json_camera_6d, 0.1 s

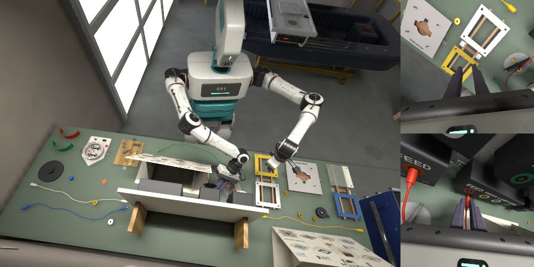R 68 315 1034, -52 80 31, -83 -38 -41, 13. L 372 172 1022, 8 44 90, -78 58 -21, 25. Base. Camera 1112, 6 -53 -85
{"right": {"position": [0.068, 0.315, 1.034], "rotation": [0.208, 0.472, -0.857, -0.829, -0.379, -0.411], "gripper": 0.013}, "left": {"position": [0.372, 0.172, 1.022], "rotation": [0.616, 0.686, -0.388, -0.784, 0.582, -0.215], "gripper": 0.025}, "base": [0.000, 0.000, 0.000]}

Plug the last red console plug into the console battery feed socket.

{"right": {"position": [0.067, 0.317, 1.032], "rotation": [0.218, 0.461, -0.860, -0.829, -0.379, -0.412], "gripper": 0.000}, "left": {"position": [0.372, 0.172, 1.022], "rotation": [0.615, 0.686, -0.389, -0.785, 0.582, -0.214], "gripper": 0.025}, "base": [0.000, 0.000, 0.000]}
